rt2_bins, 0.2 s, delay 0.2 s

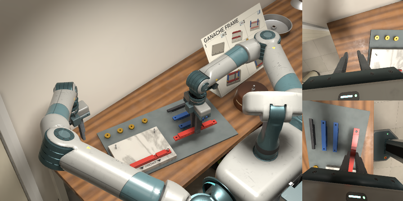R 465 -168 92, -1 0 -100, -97 25 1, 20. L 716 239 137, 0 0 -100, -10 -100 0, 38. Base. Camera -298 698 1413, 54 -45 -71, -67 -75 -3

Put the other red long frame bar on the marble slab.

0 156 162 128 128 128 128 255 128 128 128 128 128 128 180 128 128 128
